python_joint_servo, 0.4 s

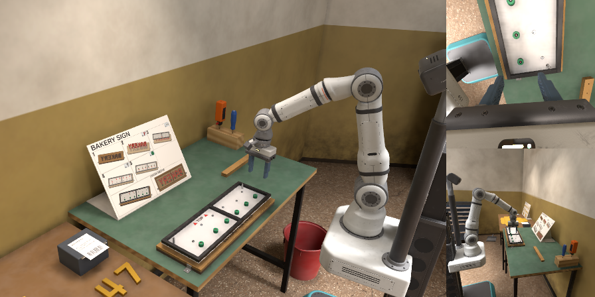R joints -9 9 117 0 54 -70, 478 63 977, 1 0 -100, 98 -20 1, 60. Torso joints 424. Base. Camera 42 1369 1762, 37 -81 -45, -90 -44 6
arm.servo_j([-0.151, 0.150, 2.039, -0.003, 0.944, -1.214])
arm.gripper.move(0.060)
torso.move(0.424)
base.move(0.000, 0.000, 0.000)

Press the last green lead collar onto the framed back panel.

arm.servo_j([-0.151, 0.126, 2.004, -0.003, 1.006, -1.214])
